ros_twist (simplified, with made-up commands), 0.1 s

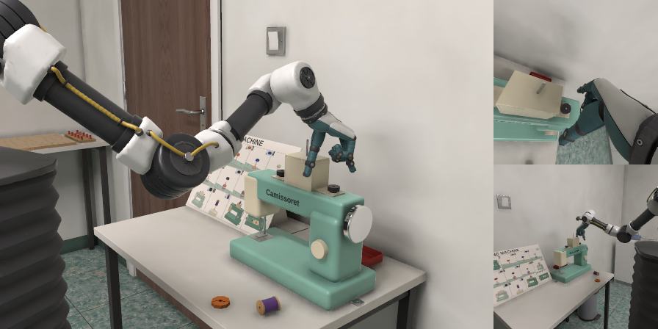R 540 -526 293, 0 0 -100, 78 -63 0, 70, tips 15 -12 123, 16 103 125, 6 43 78, -10 40 66, -21 39 59. Base. Camera -429 -879 559, 84 49 -24, 51 -86 1

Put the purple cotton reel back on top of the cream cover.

twist: {linear: {x: -0.008, y: 0.000, z: 0.000}, angular: {x: 0.00, y: 0.00, z: 0.00}}
gripper: {position: 0.065}
thumb: {thumb_x: -0.005, thumb_y: 0.052, thumb_z: 0.020}
index: {index_x: -0.017, index_y: -0.082, index_z: 0.019}
middle: {middle_x: 0.000, middle_y: 0.000, middle_z: 0.000}
ring: {ring_x: 0.000, ring_y: 0.000, ring_z: 0.000}
little: {little_x: 0.000, little_y: 0.000, little_z: 0.000}
cmd_vel: {linear: {x: 0.000, y: 0.000}, angular: {z: 0.00}}
